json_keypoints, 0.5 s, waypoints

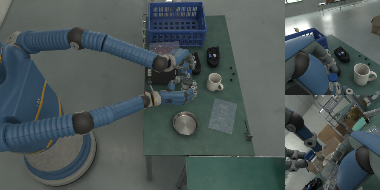R 1007 186 856, 53 83 -19, 84 -53 1, 53, tips 28 36 197, 37 114 200, 8 114 199, -22 112 193. L 1006 190 960, 42 -3 -91, -27 -96 -9, 35, tips 31 -43 198, 42 -105 200, 10 -102 198, -18 -66 96. Camera 797 -665 2124, -4 51 -86, 100 2 -4
{"right": {"points": [943.5, 86.7, 879.0, 976.2, 205.5, 856.0, 1037.4, 166.7, 856.8], "thumb": [27.9, 35.8, 197.3], "index": [37.1, 114.3, 199.6], "middle": [7.6, 114.2, 198.9], "ring": [-21.5, 112.4, 193.2]}, "left": {"points": [955.9, 193.4, 1068.8, 998.3, 163.8, 957.1, 1013.1, 216.2, 962.2], "thumb": [30.8, -43.1, 198.0], "index": [42.2, -105.3, 199.9], "middle": [10.3, -102.1, 198.3], "ring": [-18.5, -66.3, 95.9]}}

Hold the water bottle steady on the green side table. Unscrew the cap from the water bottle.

{"right": {"points": [943.5, 86.8, 876.0, 982.2, 201.6, 852.8, 1031.0, 170.8, 853.3], "thumb": [26.7, 70.1, 188.3], "index": [37.0, 93.5, 194.6], "middle": [7.1, 104.0, 196.0], "ring": [-21.3, 108.0, 192.2]}, "left": {"points": [957.8, 201.4, 1067.5, 994.0, 164.1, 955.3, 1018.8, 218.7, 961.3], "thumb": [26.8, -41.5, 198.1], "index": [42.2, -107.7, 200.1], "middle": [10.8, -107.8, 200.0], "ring": [-18.5, -64.4, 106.0]}}
